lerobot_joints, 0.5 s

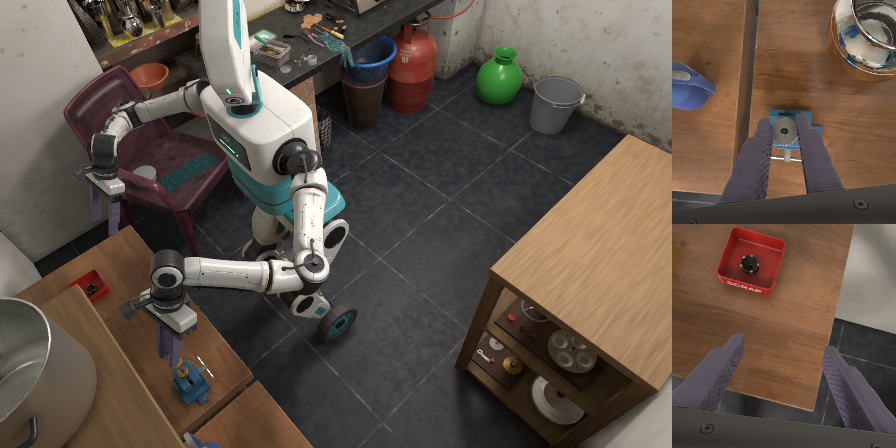R joints 72 39 -58 110 60 -97 -130, 539 -158 977, 45 7 -89, 17 -99 0, 82. L joints 83 55 -58 88 -111 99 39, 582 390 1040, 38 9 -92, 24 -97 0, 25. Torso joints 336. Base. Camera 516 990 2040, -36 -50 -79, -76 64 -5
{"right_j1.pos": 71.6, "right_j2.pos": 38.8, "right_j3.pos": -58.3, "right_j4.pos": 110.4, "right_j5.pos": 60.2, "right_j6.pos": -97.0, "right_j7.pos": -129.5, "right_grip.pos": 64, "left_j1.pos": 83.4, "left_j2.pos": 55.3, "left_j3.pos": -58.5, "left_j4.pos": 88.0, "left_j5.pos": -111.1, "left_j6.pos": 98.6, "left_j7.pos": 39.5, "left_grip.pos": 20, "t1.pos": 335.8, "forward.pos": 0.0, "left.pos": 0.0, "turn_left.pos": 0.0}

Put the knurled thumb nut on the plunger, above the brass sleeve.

{"right_j1.pos": 71.7, "right_j2.pos": 38.8, "right_j3.pos": -58.4, "right_j4.pos": 110.4, "right_j5.pos": 60.2, "right_j6.pos": -97.0, "right_j7.pos": -129.5, "right_grip.pos": 64, "left_j1.pos": 82.1, "left_j2.pos": 58.1, "left_j3.pos": -56.4, "left_j4.pos": 85.3, "left_j5.pos": -103.9, "left_j6.pos": 94.4, "left_j7.pos": 16.4, "left_grip.pos": 0, "t1.pos": 335.7, "forward.pos": 0.0, "left.pos": 0.0, "turn_left.pos": 0.0}
